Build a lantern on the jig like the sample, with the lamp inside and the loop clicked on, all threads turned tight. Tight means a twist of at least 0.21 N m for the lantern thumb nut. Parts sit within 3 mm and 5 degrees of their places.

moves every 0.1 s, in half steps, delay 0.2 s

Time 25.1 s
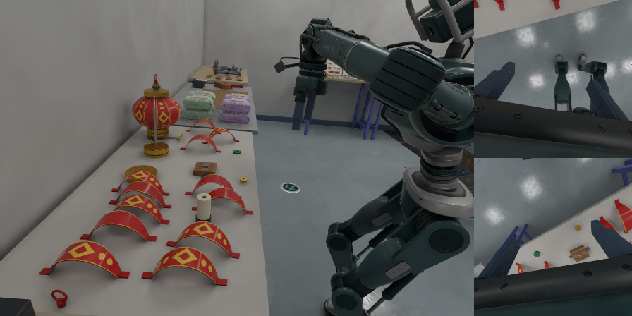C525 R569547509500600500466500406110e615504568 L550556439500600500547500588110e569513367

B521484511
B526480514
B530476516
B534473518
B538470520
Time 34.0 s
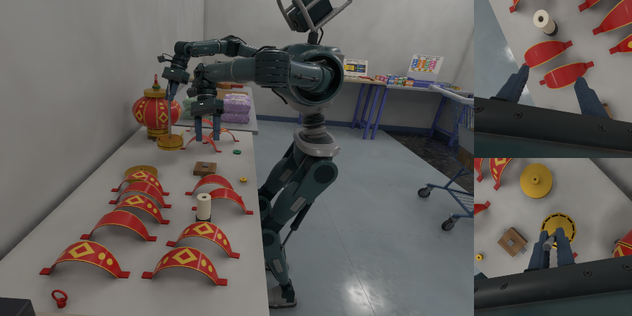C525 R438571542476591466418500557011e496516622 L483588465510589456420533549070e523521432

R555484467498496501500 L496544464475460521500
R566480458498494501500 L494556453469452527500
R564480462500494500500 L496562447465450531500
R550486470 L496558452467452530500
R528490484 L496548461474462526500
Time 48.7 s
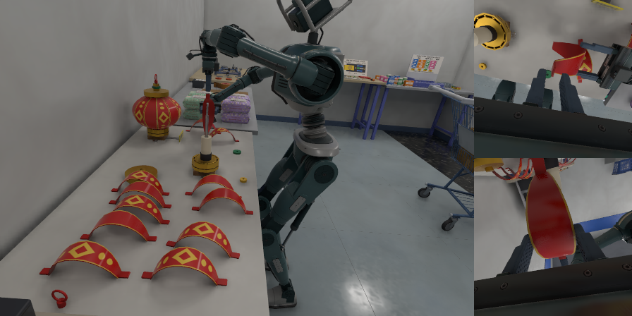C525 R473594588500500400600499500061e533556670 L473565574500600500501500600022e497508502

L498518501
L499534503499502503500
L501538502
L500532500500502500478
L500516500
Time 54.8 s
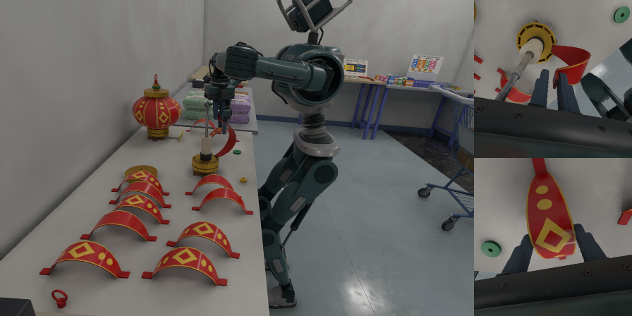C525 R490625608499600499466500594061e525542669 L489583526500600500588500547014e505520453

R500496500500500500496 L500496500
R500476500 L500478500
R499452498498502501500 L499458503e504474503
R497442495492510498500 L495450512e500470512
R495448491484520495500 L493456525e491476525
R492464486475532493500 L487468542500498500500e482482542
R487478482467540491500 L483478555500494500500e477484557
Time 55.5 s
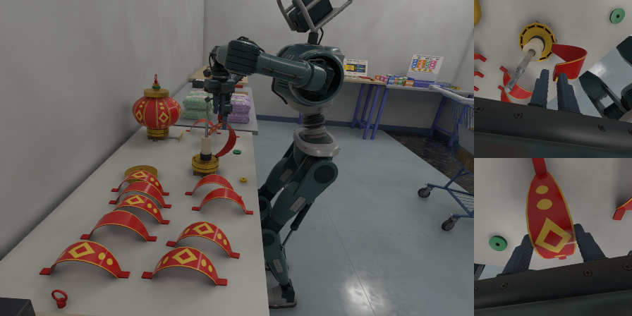C525 R490615608500600496470504595061e528538672 L488575528500600500588500547014e505515455

R486486478460548486500 L481484564500488500500
R482486476453554483500e529502516 L482484565500482500508
R482484476454554480500 L481484561500476500500
R483484478458548478500 L482484558500470500500
R484484479461542476500 L479484565500458500500
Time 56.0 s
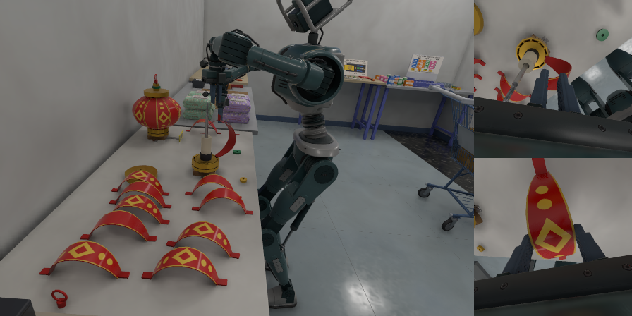C525 R486610602503592462512538592061e535538676 L484569543500600500583500556022e499511470

R484482479462540473500 L477482570501448502500
R484480479461540467500 L481484561501450502500
R484478479456540463500 L485486550500454500500
R483478478456538458500 L482486554500444500500e502484561
R484480479458534457500 L479484565500432500500e505482570
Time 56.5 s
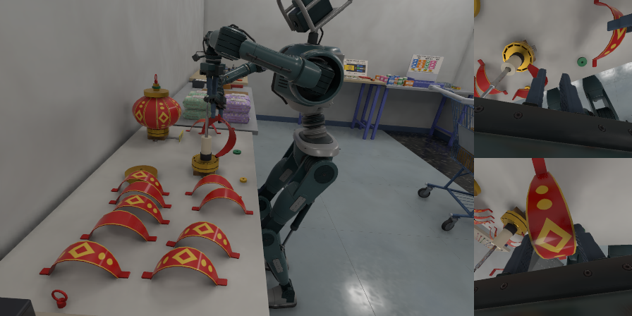C525 R481604596504569427560557557061e538542677 L478565560500600499552501586022e497508487

R486480483461526460500 L483486560501438502500e506486563
R487480485464522461500 L486492545501450502500
R485478481461522455500 L491508528501468502500
R484476479454522448500 L494522517502480499500
R481474483452518444500 L496520509502490499500
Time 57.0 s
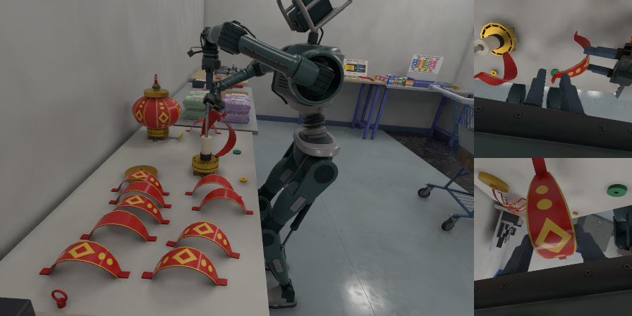C525 R478600592504541409587544523061e537548675 L474562572500600499508501600022e498506501

R480476486455514445500 L499508503500496500500
R484478488464510456500
R490486490473508469500
R494492494486504483500
hold
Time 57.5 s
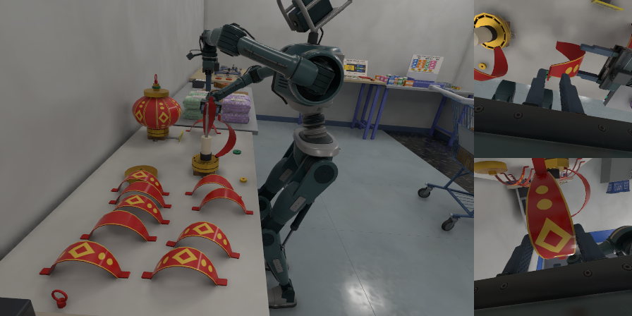C525 R473594588501504400600504501061e534556670 L473565574500600500501500600022e498507503

hold
hold
hold
L498518501
L498534501
L501540502
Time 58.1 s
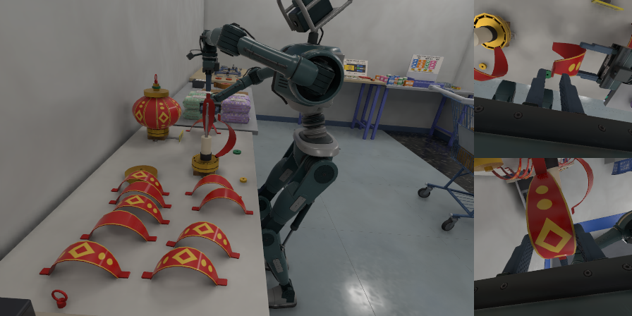C525 R473593588500500400600499500061e533557670 L473567574500600500501500600022e497508502

L501530502501500502478
L500516500
L499506498
hold
hold
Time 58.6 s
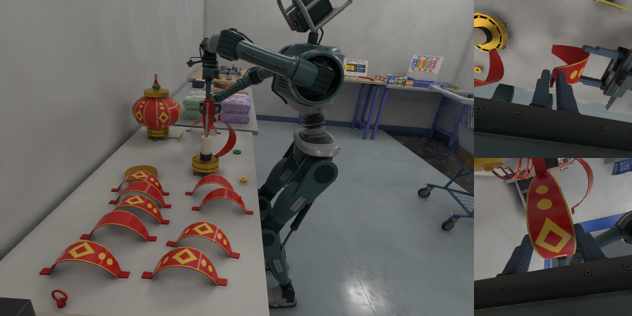C525 R473593588500500400600499500061e533557670 L473573574499600500501500600003e496511502

hold
R500500500500500500515
hold
hold
hold
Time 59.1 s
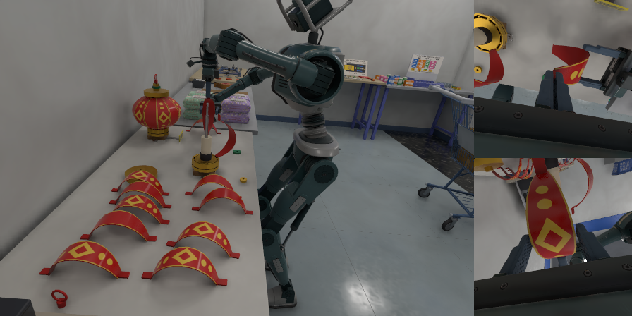C525 R473594588500500400600499500076e533557670 L473573574499600500501500600002e496511502

R500500504 L501500497
R499500523 L504500482500504500500
R499500544501500502500 L508500466500508500500e500490463
R499504551508498509500 L517498456500514500500
R497506548516496516500 L526500453499520498500
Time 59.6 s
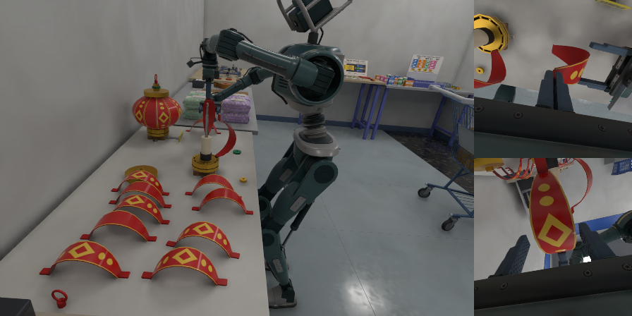C525 R473594592500500400600500500076e535556671 L474573570499600500504500600002e496510498

R495510540525496525500 L530500456499524498500
R493514536534494531500 L530502456500526500500
R491516537541488541500 L533502452500528500500
R488518544546484545500 L537502447499530498500
R490516543544484542500e500464509 L536500450499530498500e509494447
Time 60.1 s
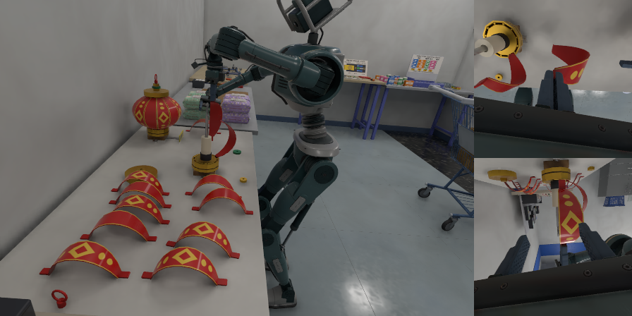C525 R471597604503530405595528511076e536550674 L483573557499600500528500596002e497510485

R491516542541484536500 L532500455500528500500e510494453
R493514536537482532500 L528502459500524500500e510496457
R492514534534482527500 L522504458499522498500
R490512540537476530500 L506506446499518498500
R490514547545470535500 L489510435500512500500
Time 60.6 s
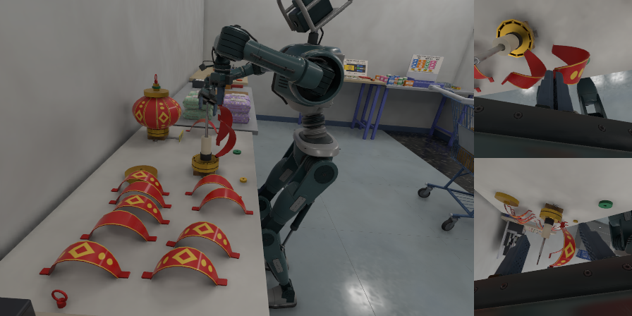C525 R469600614503558419582546535076e537543676 L490573546500600500548500588002e499509472

R490514547545466532500 L476512438
R489514545543468528500 L473510448
R490512540538470522500 L483506470
R493510536532472516500 L494502490
R493510541537468516500
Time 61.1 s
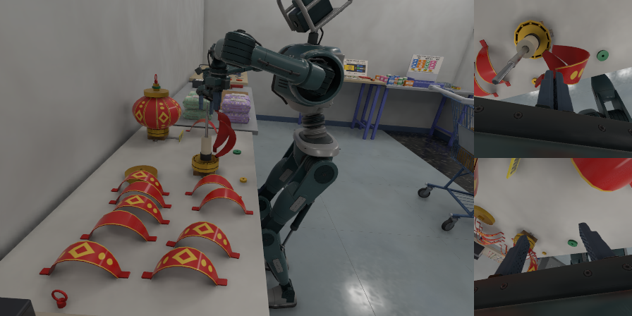C525 R466604625502585447553544572076e535539676 L486576533500600500553500585002e503512460

R491510549544462517500
R488510553547456517500
R487510551545456514500
R491510544539464508500
R491510533531472506500e487486493
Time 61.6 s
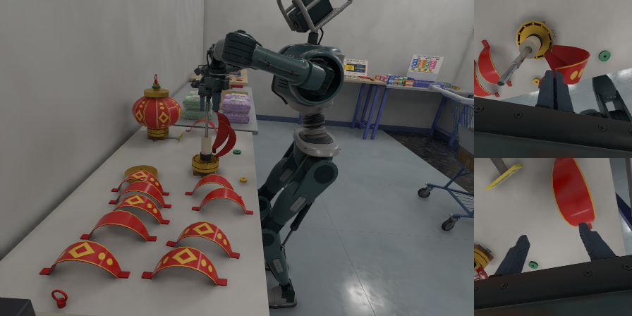C525 R463606637501598482518517597076e532536674 L486576533500600500553500585002e503512460

R496522521520480503500e486498492
R496532514513488502500e493504495
R500528509
hold
R500500500500500500500
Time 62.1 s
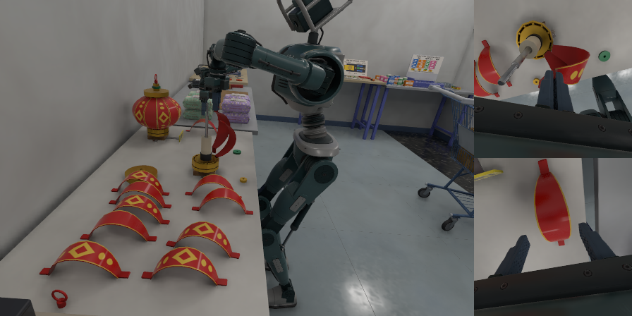C525 R462612643499600500502500600076e529536673 L486576533500600500553500585002e503512460

hold
R499504498 L499500498
R499516498 L494500494
R499532498 L490502487500502500500
R500542500 L491504489
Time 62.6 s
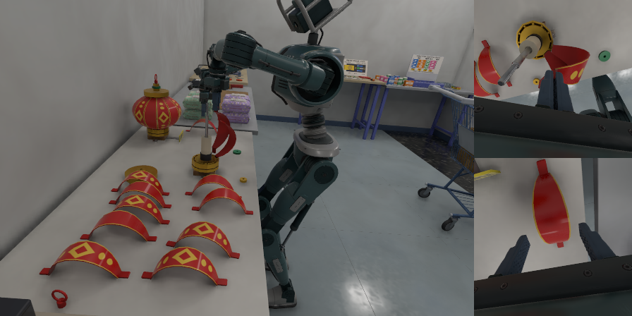C525 R462613643499600500502500600076e529536672 L485576532500600500553500585002e503512459

R500542500 L497510495
R500540500 L499516498e498502501
R500534500 L500524500e498502501
R499520498 L500528500
R500508500 L500526500
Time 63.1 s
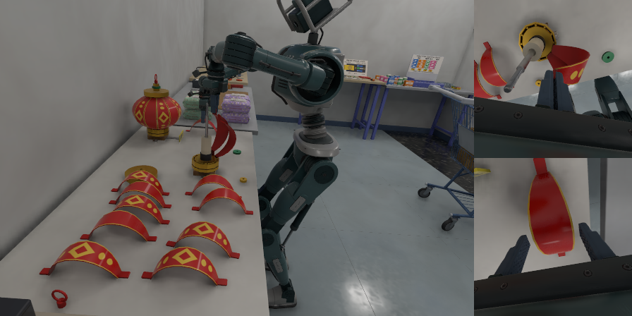C525 R462624643499600500502500600076e527540670 L484580531500600500553500585002e504513458

L500514500
L500506500
hold
hold
R500500500500500500482 L500500500500500500512
hold
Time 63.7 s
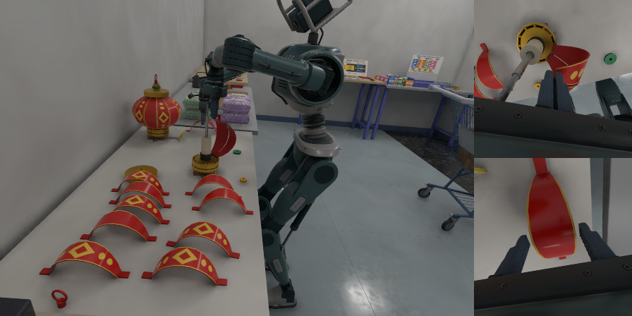C525 R462625643499600500502500600076e526541670 L484583531500600500553500585002e503515459

hold
hold
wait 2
R500486500500500500496 L500488500
R500462500 L500466500
R502444495496504500500 L498450505500496500500
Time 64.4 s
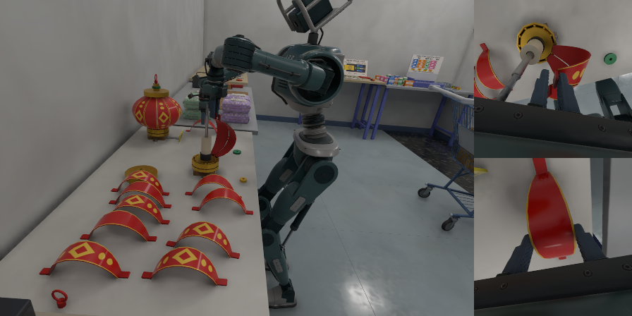C525 R462624643499600500502500600061e527540671 L484583531500600500553500585014e503515459

R504442482487512498500 L496450518502488499500
R505458472479520496500 L492462534500478500500
R507474464471528493500 L487474553499468498500
R510484453463536491500 L486480561499464498500
R511486441455544486500 L486484561500466500500
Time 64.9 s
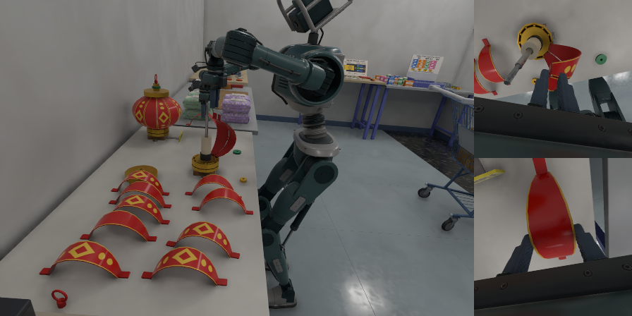C525 R463612637501599486515514598061e530537673 L482571537500600500540500592014e502510465

R512484436452546484500 L488482560501468502508e488484560
R511482441455540482500 L486482565501470502500e491480565
R509484451461534483500 L483482564500474500500
R508486457465530483500 L484484562500478500500
R508484454465530478500 L485484559500484500500
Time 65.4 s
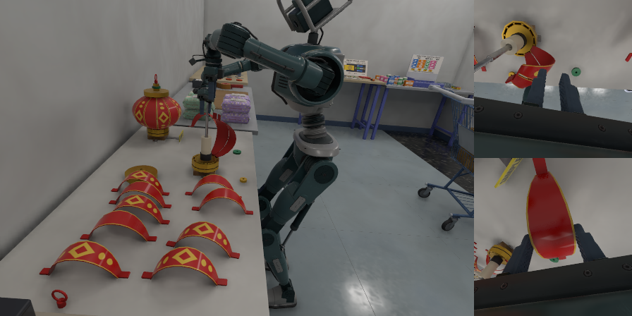C525 R466608623503586449552543574061e533540675 L478567554500600500513500599022e498506481

R512480443457532472500 L485480563500488500500
R511478439454534466500 L485482563501490502500
R510478444455530465500 L487486558501494502500
R509480451460524470500 L490496543
R509484458466518473500 L492514530
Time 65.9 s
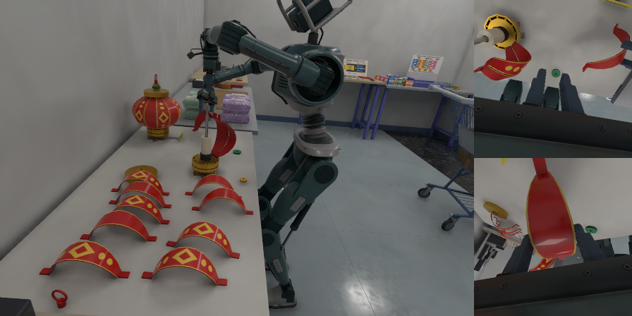C525 R468604610503564423578547541061e535545675 L475563568500600499502501600022e498505498

R509482458464516470500 L495520516
R509476451458518462500 L498514508
R513474445451518454500
R512472443450514452500
R509476451455510457500
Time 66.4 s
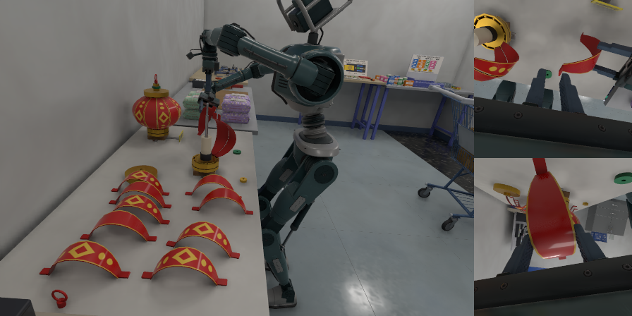C525 R471598598502532405595528512061e535552673 L473565574500600500502500600022e498508503

R506482462464508465500
R505488476477506479500
R503494489491502492500
hold
hold
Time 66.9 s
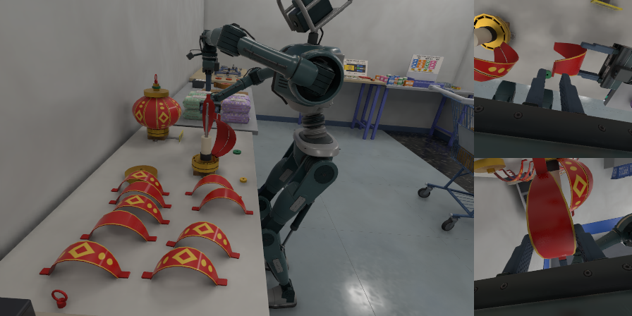C525 R473594588499500400600499499061e534558670 L473565574500600500502500600022e498508503

R500502500500500500500
L500510500e501498502
R500500500 L500528500500498500500e498506501
L501538502e495516503
L499536503e496516500
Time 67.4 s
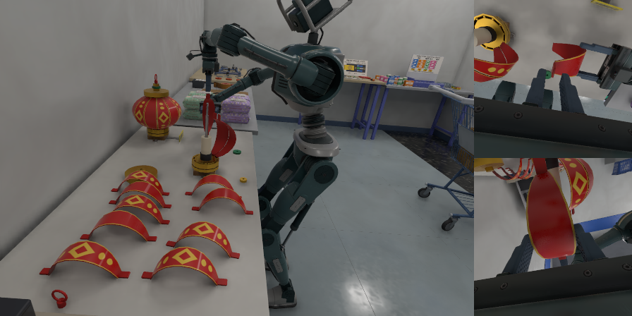C525 R473594588500500400600499500061e534558670 L473567574499600500501500600022e498508503

L500524500500500500478
L500510500
hold
hold
L500500500
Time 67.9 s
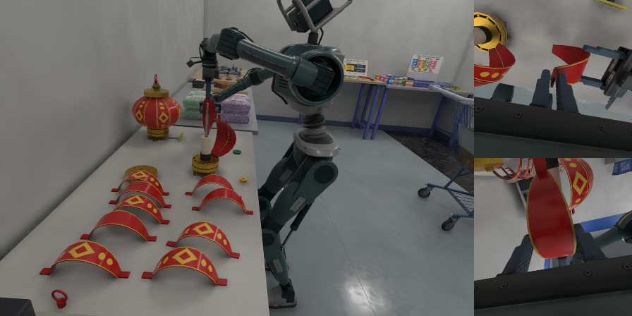C525 R473594588500500400600499500061e534558670 L473573574500600500501500600003e497510503

hold
R500500500500500500515
hold
hold
hold
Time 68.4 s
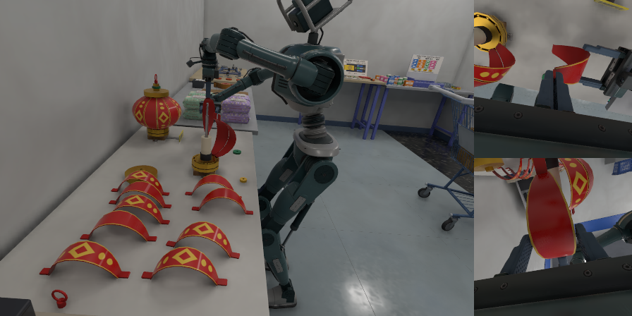C525 R473594588500500400600499500076e534558670 L473573574500600500501500600002e497510503

R501500513 L501500490
R502500536 L502500471
R502506545507500505500 L503500457
R506512536516498512500 L507500450
R510516517527494519500e508472514 L511500450499502498500
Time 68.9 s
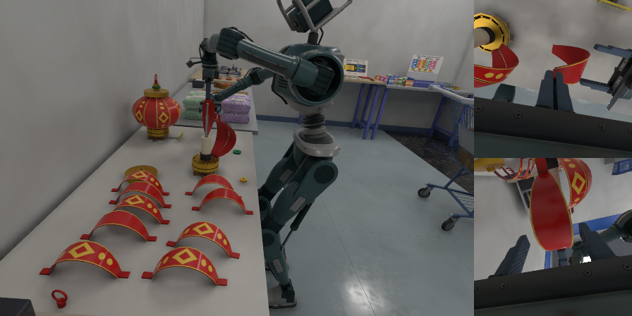C525 R473594595500504400600502500076e536557672 L474573568499600500501500600002e496510497

R514520504541492528500e507460517 L513500449
R514516497550490532500 L511500450500502500500
R516508496554488534500 L509500451
R515498498550488532500 L510502453
R513490499542488527500 L510502453e509492456
